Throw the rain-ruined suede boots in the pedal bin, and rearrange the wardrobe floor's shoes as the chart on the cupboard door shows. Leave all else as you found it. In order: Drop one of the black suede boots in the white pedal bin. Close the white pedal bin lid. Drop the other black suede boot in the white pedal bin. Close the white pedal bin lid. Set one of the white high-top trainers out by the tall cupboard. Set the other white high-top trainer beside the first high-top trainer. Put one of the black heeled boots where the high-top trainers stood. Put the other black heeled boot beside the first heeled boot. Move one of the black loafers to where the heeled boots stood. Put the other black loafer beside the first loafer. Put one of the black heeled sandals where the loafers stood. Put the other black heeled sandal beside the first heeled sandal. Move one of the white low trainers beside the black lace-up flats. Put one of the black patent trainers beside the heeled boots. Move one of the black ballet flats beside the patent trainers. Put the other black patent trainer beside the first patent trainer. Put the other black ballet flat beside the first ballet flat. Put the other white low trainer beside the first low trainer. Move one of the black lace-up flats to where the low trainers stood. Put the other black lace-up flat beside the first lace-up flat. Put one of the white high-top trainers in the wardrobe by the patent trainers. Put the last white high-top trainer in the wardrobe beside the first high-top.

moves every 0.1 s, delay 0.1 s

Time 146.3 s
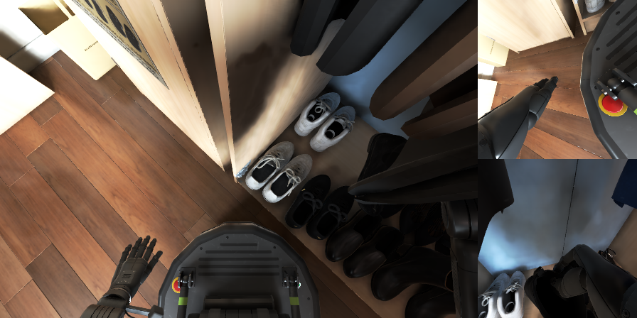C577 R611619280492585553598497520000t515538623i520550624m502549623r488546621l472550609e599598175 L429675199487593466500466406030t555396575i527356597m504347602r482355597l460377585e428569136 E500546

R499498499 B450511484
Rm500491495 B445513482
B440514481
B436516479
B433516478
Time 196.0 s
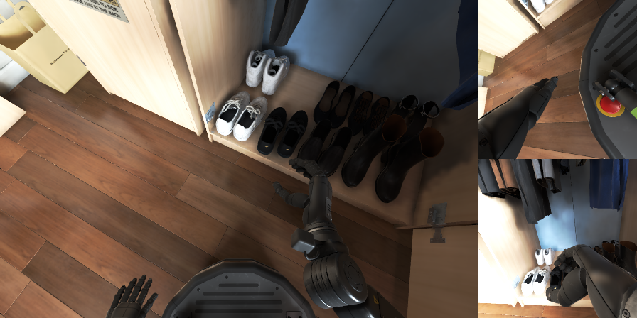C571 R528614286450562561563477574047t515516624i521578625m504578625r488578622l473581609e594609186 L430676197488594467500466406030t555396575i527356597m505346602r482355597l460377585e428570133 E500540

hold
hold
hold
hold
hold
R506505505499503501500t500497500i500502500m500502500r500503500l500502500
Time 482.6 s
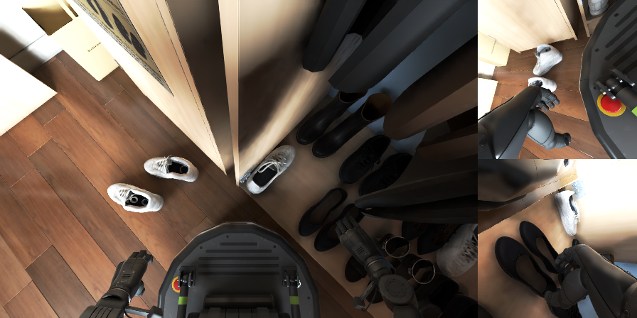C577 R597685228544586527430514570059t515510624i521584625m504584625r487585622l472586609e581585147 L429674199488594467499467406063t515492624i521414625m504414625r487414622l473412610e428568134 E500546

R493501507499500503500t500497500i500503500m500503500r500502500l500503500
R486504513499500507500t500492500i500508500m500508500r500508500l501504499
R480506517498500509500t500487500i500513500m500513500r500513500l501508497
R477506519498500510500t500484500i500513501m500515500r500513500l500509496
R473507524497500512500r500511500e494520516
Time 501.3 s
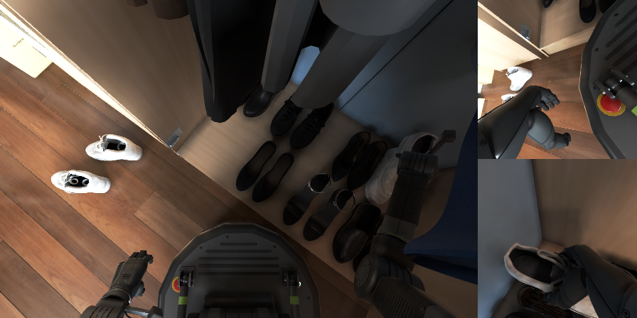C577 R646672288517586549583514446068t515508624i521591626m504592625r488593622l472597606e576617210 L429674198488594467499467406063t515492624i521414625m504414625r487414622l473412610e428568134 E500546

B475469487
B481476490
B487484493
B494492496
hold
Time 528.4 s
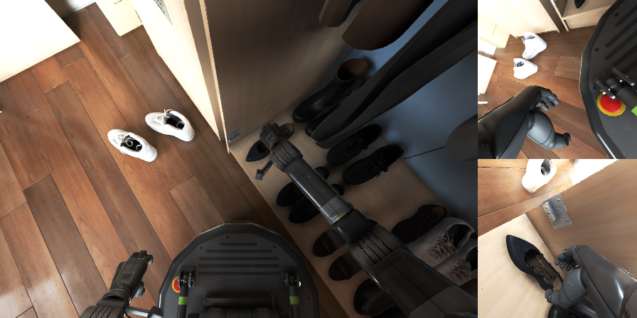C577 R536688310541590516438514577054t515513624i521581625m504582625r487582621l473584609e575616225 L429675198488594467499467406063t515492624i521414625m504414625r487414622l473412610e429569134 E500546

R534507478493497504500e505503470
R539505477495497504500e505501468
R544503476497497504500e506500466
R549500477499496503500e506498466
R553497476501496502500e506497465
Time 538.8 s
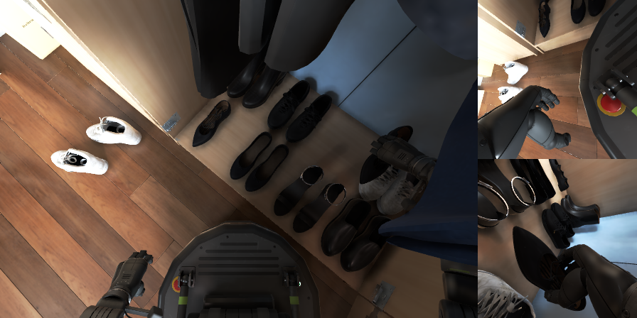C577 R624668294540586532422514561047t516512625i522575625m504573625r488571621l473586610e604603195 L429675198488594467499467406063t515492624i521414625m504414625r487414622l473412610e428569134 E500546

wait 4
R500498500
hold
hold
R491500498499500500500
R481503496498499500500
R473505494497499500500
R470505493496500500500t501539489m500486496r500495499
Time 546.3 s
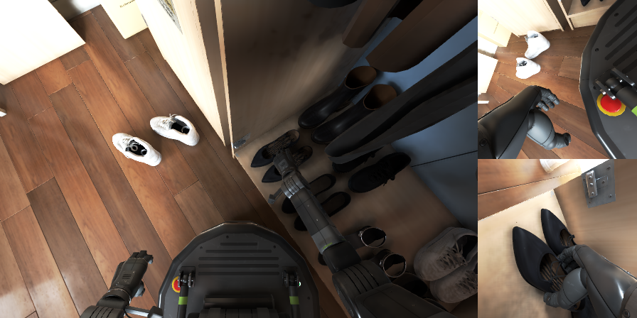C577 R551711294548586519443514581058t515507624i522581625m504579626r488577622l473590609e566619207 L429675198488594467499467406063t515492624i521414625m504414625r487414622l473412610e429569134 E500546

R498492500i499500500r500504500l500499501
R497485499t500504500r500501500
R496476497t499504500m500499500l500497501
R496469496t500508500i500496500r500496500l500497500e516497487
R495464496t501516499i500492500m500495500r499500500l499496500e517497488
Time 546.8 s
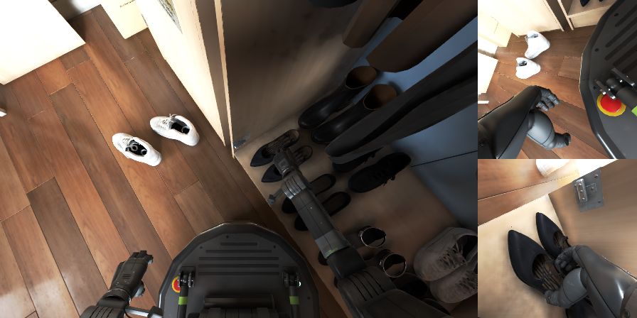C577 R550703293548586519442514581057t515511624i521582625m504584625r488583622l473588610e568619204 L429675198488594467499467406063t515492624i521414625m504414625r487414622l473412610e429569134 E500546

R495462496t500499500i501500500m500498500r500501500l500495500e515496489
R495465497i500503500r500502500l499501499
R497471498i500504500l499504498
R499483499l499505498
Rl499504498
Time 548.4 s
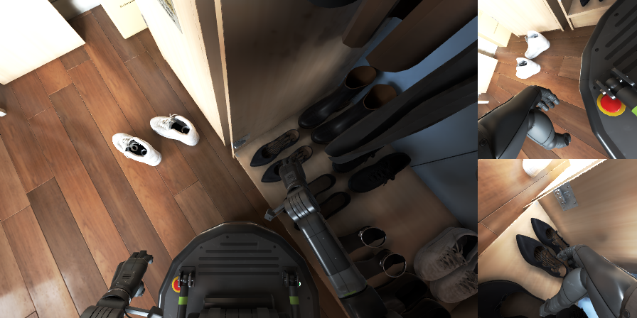C577 R552685274547588505461516591096t515488623i521603625m504606625r487605622l473600605e573614184 L429675198488594467499467406063t515492624i521414625m504414625r487414622l473412610e429569134 E500546

R514494460498516500500l499504498e504487473
R514494463498515499500e501487474
R512494467498513499500
R511494472498511499500
R510494476498509499500
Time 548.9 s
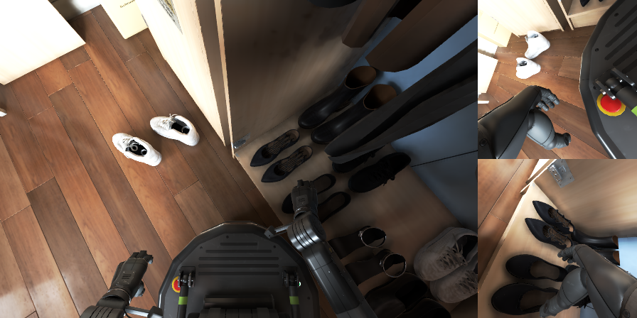C577 R559683253546588489488518598096t515488623i521606624m504606625r487607622l472604602e573607169 L429675199488594467499467406063t515492624i521414625m504414625r487414622l473412610e428569134 E500546

R509495481499508499500e503492488
R505497489e506496495
hold
hold
hold
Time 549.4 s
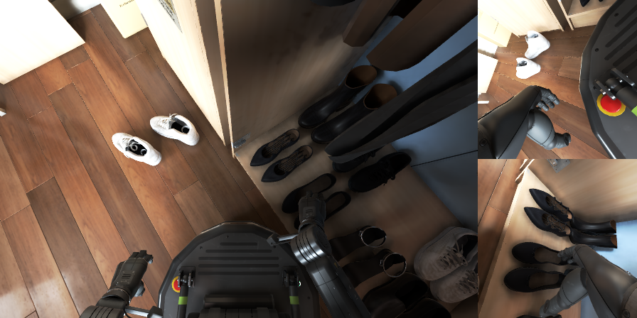C577 R562680244545587483499520598096t515488623i521606624m504606625r487607622l472605602e574603163 L429674198488594467499467406063t515492624i521414625m504414625r487414622l473412610e428568134 E500546

hold
B501504503
B505511508
B509520515
B513529522
B516537528
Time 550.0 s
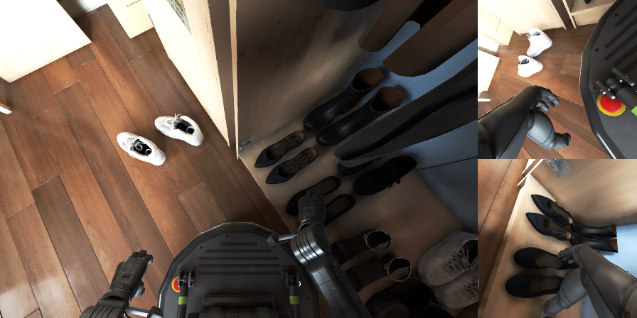C577 R562681244545588483498520598096t515488623i521606624m504606625r487607622l472605602e573603164 L429674199488594467500467406063t515492624i521414625m504414625r487414622l473412610e428568135 E500546

B519545533
B521551537
B522556541
B524561545
B525562546
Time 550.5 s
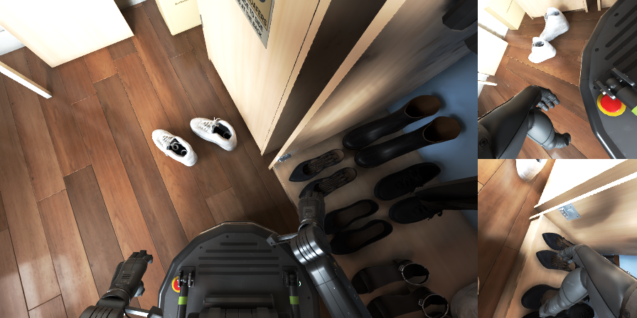C577 R562680244545588483498520598096t515488623i521606624m504606625r487607622l472605602e573603163 L429674198488594467500467406063t515492624i521414625m504414625r487414622l473412610e428568134 E500546

B526565548
B526565549
B526564547
B525561545
B523558543
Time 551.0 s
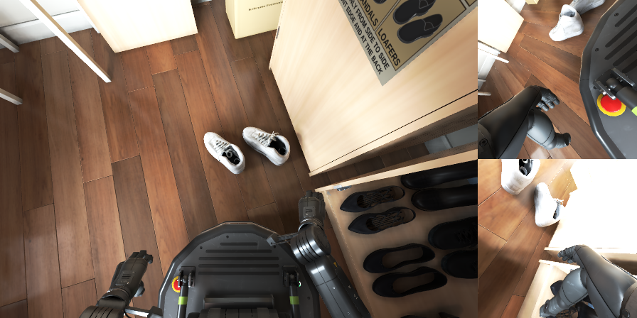C577 R562680244546587483499520598096t515488623i521606624m504606625r487607622l472605602e574603163 L429674198489594467499467406063t515492624i521414625m504414625r487414622l473412610e429568134 E500546

B521553540
B519547535
B517540530
B515533525
B511525519
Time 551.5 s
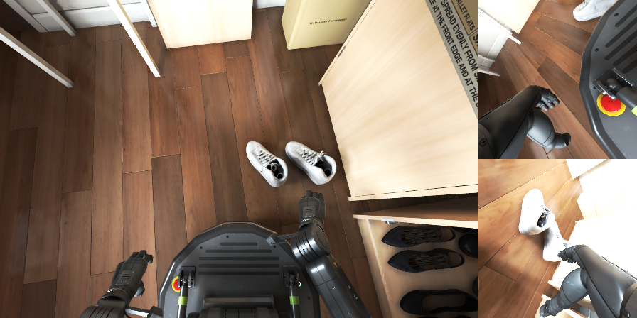C577 R562680244546587483499520598096t515488623i521606624m504606625r487607622l472605602e574603163 L430674198489594467499467406063t515492624i521414625m504414625r487414622l473412610e429568134 E500546

B507517512
B503508506
hold
hold
hold
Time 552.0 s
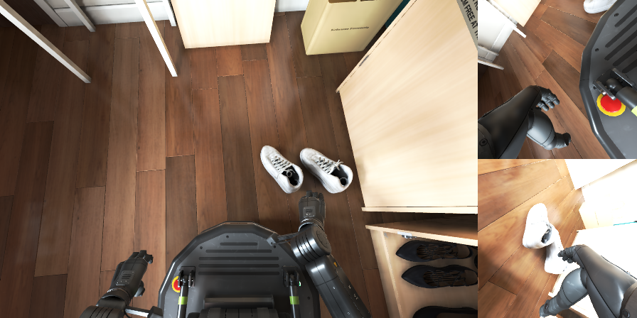C577 R562680244546587483499520598096t515488623i521606624m504606625r487607622l472605602e574603163 L430674198489594467499467406063t515492624i521414625m504414625r487414622l473412610e429568134 E500546

hold
hold
hold
hold
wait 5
R508503507500503500500
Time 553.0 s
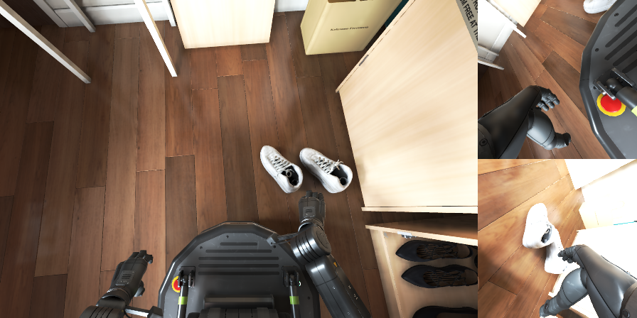C577 R562680244546587483499520598096t515488623i521606624m504606625r487607622l472605602e574603163 L429674198488594467499467406063t515492624i521414625m504414625r487414622l473412610e428568134 E500546

R516506514500507499500
R521508520500510499500
R523508522499512499500e501514524
R527508527499514499500e509515532
R531509530500516499500e507515535
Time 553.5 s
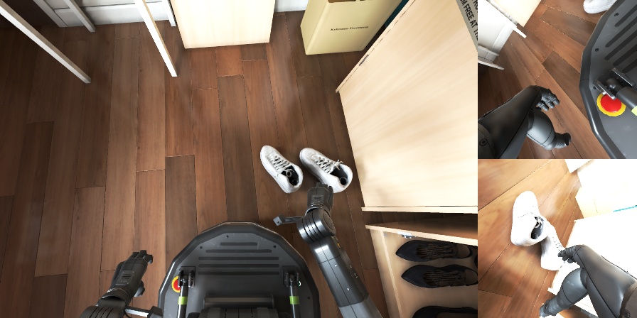C577 R571684253543587475515521597096t515488623i521606624m504606625r487607622l472605602e573608171 L429674198488594467499467406063t515492624i521414625m504414625r487414622l473412610e428568134 E500546

R532508532501517499500
R532506532500518500500
R530503532500518500500
R528500531501517501500e502508538
R526498531501517502500e509505539
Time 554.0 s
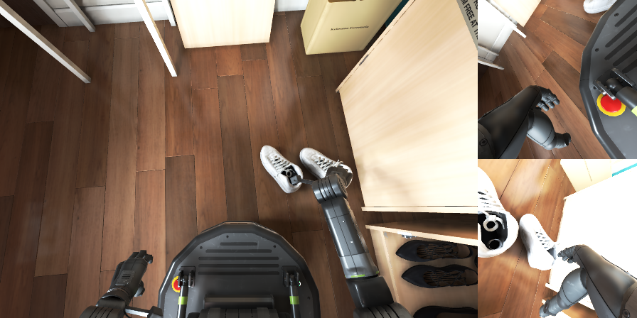C577 R587688269533586462545521587096t515488623i521606624m504606625r487607622l472605602e573615190 L429674198488594467499467406063t515492624i521414625m504414625r487414622l473412610e428568134 E500546

R526497530501518502500e509503539
R523500526501517502500e503502536
R520502524501515502500
R517508520501512502500
R514513516501510502500
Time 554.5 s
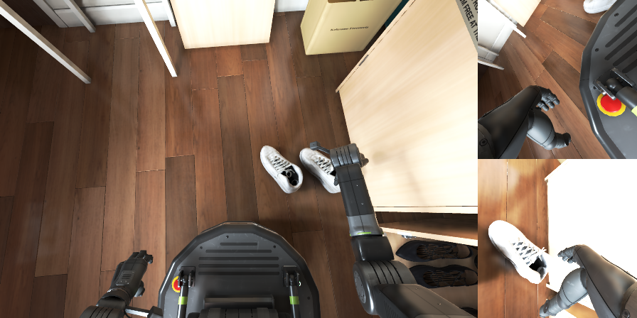C577 R599689283517588456568522570096t515488623i521606624m504606625r487607622l472605602e575617210 L429674198488594467499467406063t515492624i521414625m504414625r487414622l473412610e428568134 E500546

R512516513501507501500
R509517509501505501500
R506519505
R504519503501501500500
R502512501
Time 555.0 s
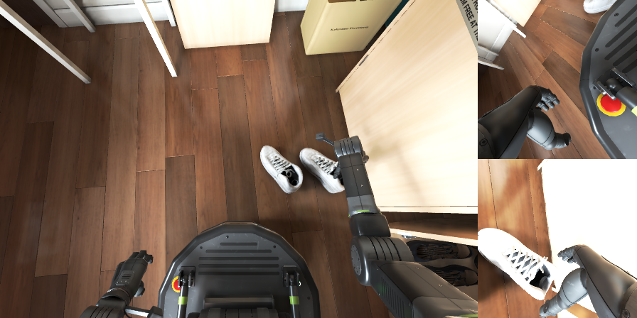C577 R604698288511589455574523563096t515488623i521606624m504606625r487607622l472605602e574616222 L429674198488594467499467406063t515492624i521414625m504414625r487414622l473412610e428568134 E500546

hold
hold
hold
hold
R500499500
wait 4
R500505498500501500500
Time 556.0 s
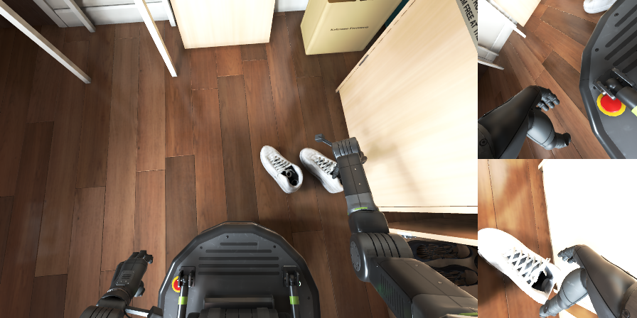C577 R604701289511589455574523563096t515488623i521606624m504606625r487607622l472605602e574616224 L429674198488594467499467406063t515492624i521414625m504414625r487414622l473412610e428568134 E500546

R500512496500503500500
R500519494500503500500
R500522494501503500500
R500524494
R500523494
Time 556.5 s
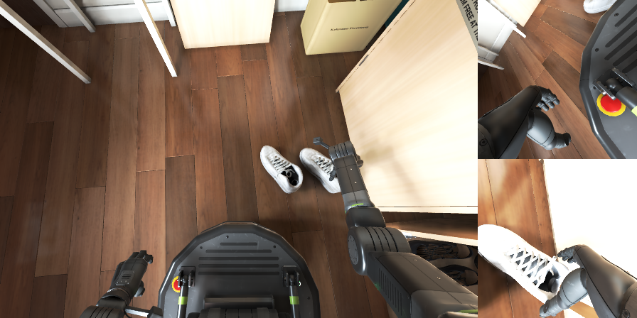C577 R604709286509589455577523560096t515488623i521606624m504606625r487607622l472605602e573615228 L429674198488594467499467406063t515492624i521414625m504414625r487414622l473412610e428568134 E500546

R500520495
R500514496
R500507498
R500503498
Rt501502501
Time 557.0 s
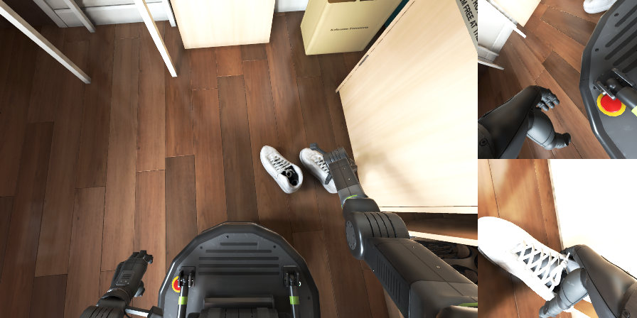C577 R604718285508589456577522559096t515486622i521607624m504606625r487607622l472605602e572614235 L429674198488594467499467406063t515492624i521414625m504414625r487414622l473412610e428568134 E500546

Rt501508503i500492502m500497500r500497500l500498501
Ri500490502m500495500r500495500l500497502
Rt501508502i500492501m500495500
Rt501502501i500498501m500495500r500496500
Ri500500501m500495500r500496500l500497502
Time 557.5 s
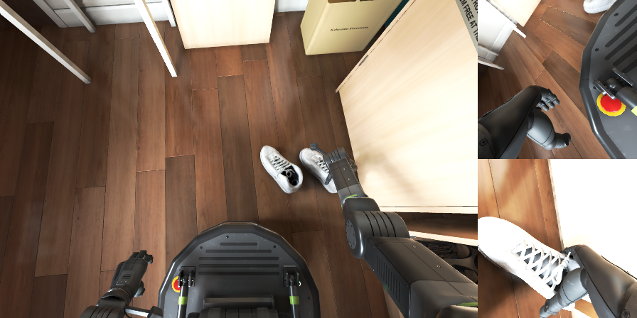C577 R604718285508589456577522559096t514488623i521601625m504602625r487602622l472602604e572614235 L429675198488594467499467406063t515492624i521414625m504414625r487414622l473412610e428568134 E500546

Rm500495500r500496500l500496502
Rm500495500r500496500
Rt501515504i500493502m500498500r500496500l500496502
Rt501532505i500485503m500494500
Rt502548503i500477503m500490500r500498500
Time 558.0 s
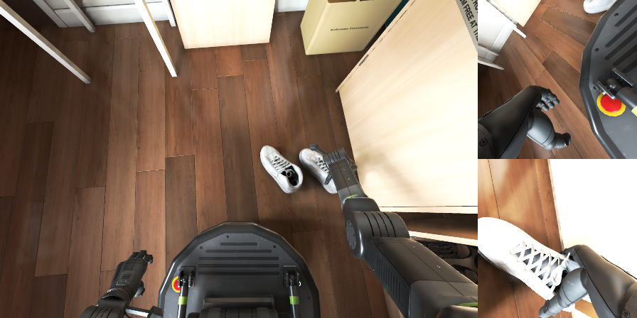C577 R604718284508589456577522559096t515487623i520602625m504597625r487596622l472597606e572614235 L429674198488594467499467406063t515492624i521414625m504414625r487414622l473412610e428568134 E500546

Rt502550500i500475503m500488500r500495500l500498501
Rt502546498i500477502m500487500
Rt502544497i500477501m500486500l500498501
Rt502543496i500476501r500494501
Rt503541495i500477500m500485499l500498501
Rt503541495i500477500r500494500l500498501
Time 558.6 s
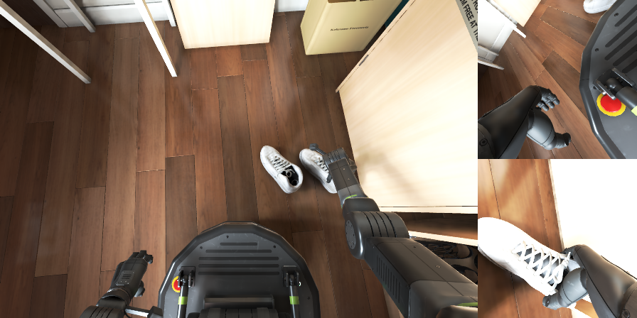C577 R604718284508589456577522560077t514503625i520595626m504595625r487595622l472593608e572614235 L429674198488594467499467406063t515492624i521414625m504414625r487414622l473412610e428568134 E500546

hold
Rt503541494i500476500m501484499r500495500l500498501
Rr500494500
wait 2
R501495500
R501489501499500500500
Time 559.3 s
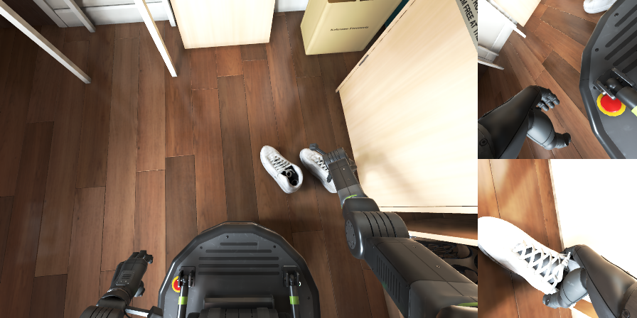C577 R604718284509589456577522560075t516505625i521595626m504594625r488594621l472590609e572614235 L429674198488594467499467406063t515492624i521414625m504414625r487414622l473412610e428568134 E500546

R501481504
R500474506t501541493i500475499r500494501l500499500
R500468505
R500461504
R500455504m500483499r500494500l500499500
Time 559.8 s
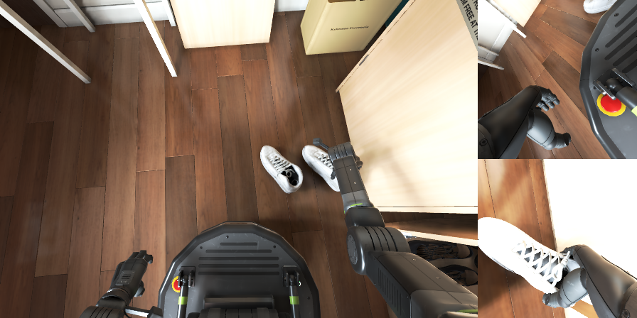C577 R604706286509589455577523559074t517506625i521595625m504595625r488595622l472589609e573616227 L429674198488594467499467406063t515492624i521414625m504414625r487414622l473412610e428568134 E500546

R500452503
R500449503
R500447503e509500487
R500450502
R500454502
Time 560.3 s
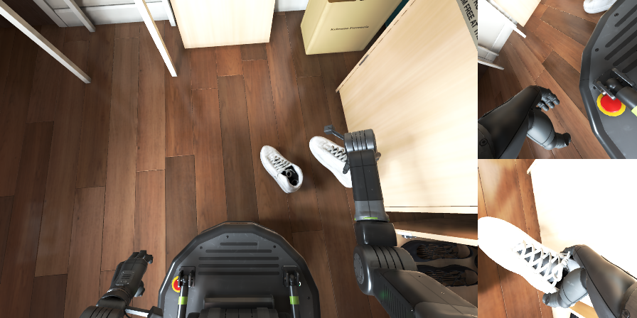C577 R604680287509589455577522559074t517506625i521595625m504595625r488595621l472588609e576617217 L429674198488594467499467406063t515492624i521414625m504414625r487414622l473412610e428568134 E500546

R500461502
R500469501
R499482500
hold
hold
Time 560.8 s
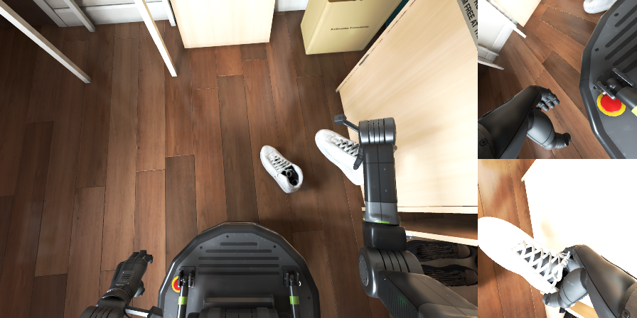C577 R604665288509589455577523559074t517506625i521595625m504595625r488595621l472588609e578616216 L429674198488594467499467406063t515492624i521414625m504414625r487414622l473412610e428568134 E500546

R498496491501497499500
R495494480502494497500
R492492471502491496500
R490490467502490495500
R487488462502489495500
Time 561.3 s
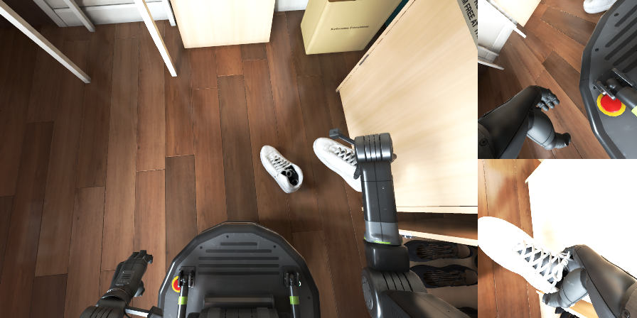C577 R602663279517589458572518567074t517506625i521595625m504595625r488595621l472588609e578616206 L429674198488594467499467406063t515492624i521414625m504414625r487414622l473412610e428568134 E500546

R483486458502487496500e507488447
R479482455501486498500e509482444
R476479456502486499500e508478446
R476477459502488500500
R475477461501489502500
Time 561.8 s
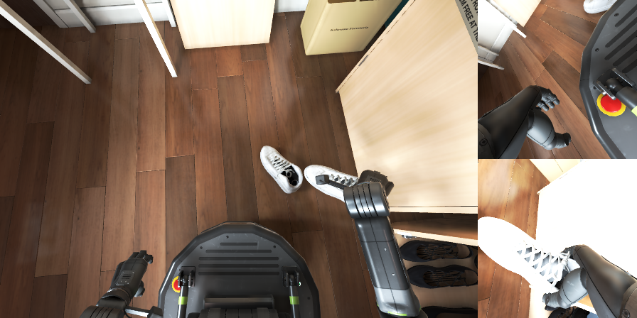C577 R592655257532589467554511583074t517506625i521595625m504595625r488595621l472588609e582609179 L429674198488594467499467406063t515492624i521414625m504414625r487414622l473412610e428568134 E500546

R478478467501490503500
R481480472501492503500
R484483478501493502500
R486486483500495502500
R492491490500497502500
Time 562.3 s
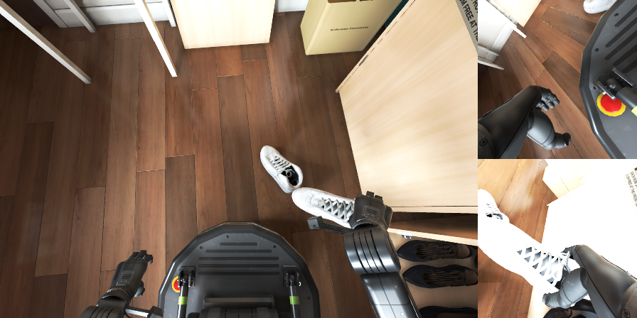C577 R582646242534591474540511591074t517506625i521595625m504595625r488595621l472588609e584597159 L429674198488594467499467406063t515492624i521414625m504414625r487414622l473412610e428568134 E500546

hold
hold
hold
hold
B500499499
B499495495
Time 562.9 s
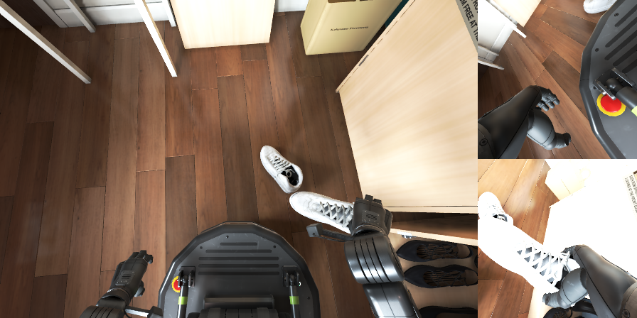C577 R581644240533591474538512592074t517506625i521595625m504595625r488595621l472588609e584594157 L429674198488594467499467406063t515492624i521414625m504414625r487414622l473412610e428568134 E500546

B497487487
B495476476
B492466466
B490458458
B488450450
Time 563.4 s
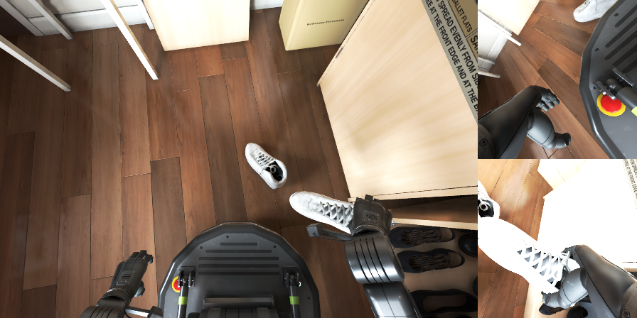C577 R581644240533591474538512592074t517506625i521595625m504595625r488595621l472588609e585594156 L430674198489594467499467406063t515492624i521414625m504414625r487414622l473412610e429568134 E500546

B487445444
B485440438
B484436434
B483433432
B482433432
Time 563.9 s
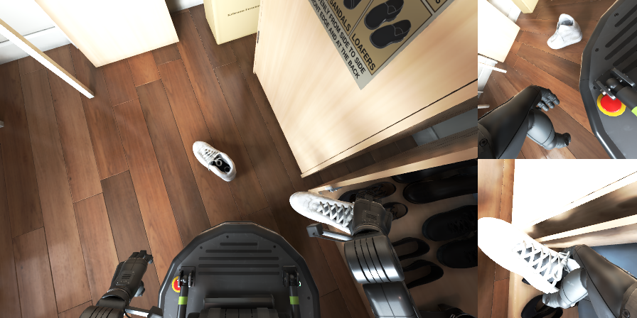C577 R581644240533591474538512592074t517506625i521595625m504595625r488595621l472588609e581594159 L429674198489594467499467406063t515492624i521414625m504414625r487414622l473412610e426568133 E500546

B483434433
B484436434
B485439438
B486443442
B488450450
